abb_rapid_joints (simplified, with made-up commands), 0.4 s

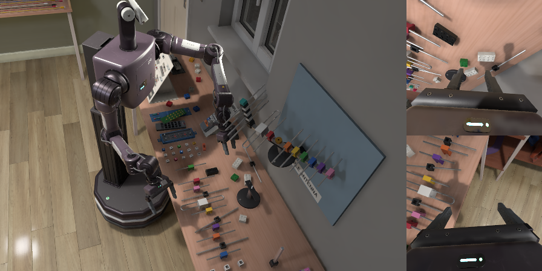R joints -7 -6 36 120 -40 -80 27, 437 -401 108, 45 -19 -88, -39 -92 0, 110. L joints 85 19 -101 80 -57 -18 129, 606 19 130, 39 -15 -91, 30 95 -2, 50. Torso joints 747. Base. Camera 797 -1141 1448, -20 66 -73, 92 37 9
T_ROB_R: MoveAbsJ [-7.2,-6.0,35.8,120.3,-39.6,-80.4,27.4], v10, fine, tool0;
T_ROB_R: g_MoveTo 110.0;
T_ROB_L: MoveAbsJ [84.9,19.5,-100.8,79.6,-57.0,-18.1,129.4], v10, fine, tool0;
T_ROB_L: g_MoveTo 50.3;
Set_torso [747.0];
Set_base [0.0,0.0,0.0];

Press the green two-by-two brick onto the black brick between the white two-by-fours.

T_ROB_R: MoveAbsJ [-7.1,-6.2,36.1,120.5,-39.8,-80.6,27.2], v10, fine, tool0;
T_ROB_L: MoveAbsJ [78.9,0.8,-103.9,49.6,-49.7,-13.1,119.9], v300, fine, tool0;
Set_torso [746.0];
Set_base [-0.2,0.1,0.0];
